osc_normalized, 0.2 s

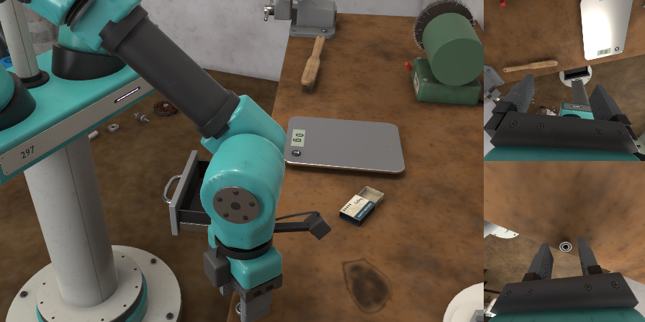R 730 -266 826, 0 0 -100, 90 -45 0, 44. L 595 303 1097, 0 0 -100, 0 -100 0, 94. Camera 974 -645 1365, -44 68 -58, 84 54 0

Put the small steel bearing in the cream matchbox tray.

[-0.001, 0.001, -0.030, 0.000, 0.000, 0.000, 0.06, 0.000, 0.000, 0.000, 0.000, 0.000, 0.000, -1.00]
